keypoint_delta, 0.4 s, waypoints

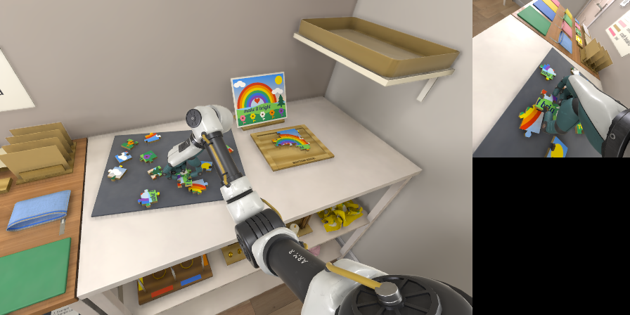R -132 539 477, 0 100 0, -97 0 -22, 23, tips 16 20 107, 17 73 108, 6 43 69, -10 41 62, -21 40 55. Base. Head -35 38. Camera 579, 4 68 73, 100 -5 0

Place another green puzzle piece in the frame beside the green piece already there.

R603495555486500485515500513t501509498i501492497m500501498r500501497l500500498 B501500500 E505500
